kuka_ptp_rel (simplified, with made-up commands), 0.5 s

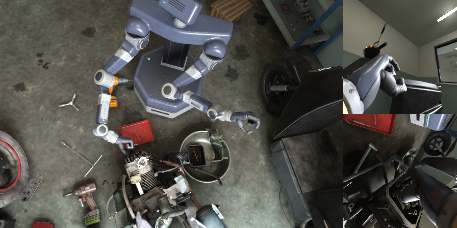R joints 28 59 -69 41 -68 68 -1, 645 -96 292, 70 58 -42, -72 59 -37, 3, tips 15 38 124, 23 59 126, 6 54 125, -10 43 56, -22 42 51. L joints -40 52 83 113 -35 15 14, 453 484 677, 66 75 4, 41 -31 -86, 12, tips 18 -28 106, 17 -66 108, 6 -43 74, -10 -40 66, -22 -39 60. Torso joints 23. Base. Camera 881 62 1641, -38 1 -92, -24 97 11

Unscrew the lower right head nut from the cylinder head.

R: PTP_REL {A1 2.75, A2 8.69, A3 -20.42, A4 22.11, A5 -32.15, A6 -14.13, A7 -0.40}
R: GRIP(0.0)
L: GRIP(12.8)
